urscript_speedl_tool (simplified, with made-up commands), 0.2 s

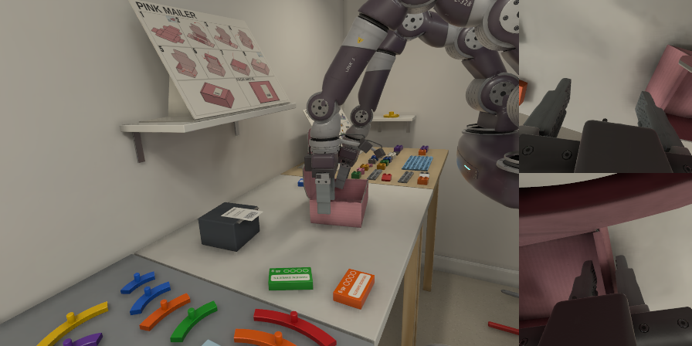R 237 325 977, -28 96 6, 41 6 91, 26. L 137 277 705, 0 100 0, 32 0 95, 80. Base. Camera 1181, -2 27 96, 100 8 0

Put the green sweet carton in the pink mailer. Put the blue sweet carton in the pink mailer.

right: speedl(in_tool([-0.038, 0.000, -0.024, -0.14, -0.62, 0.03]), a=5)
right: rq_move(185)
left: speedl(in_tool([0.033, -0.115, 0.018, 0.00, 0.00, -0.21]), a=5)
left: rq_move(37)
set_base([0.000, 0.000, 0.00])
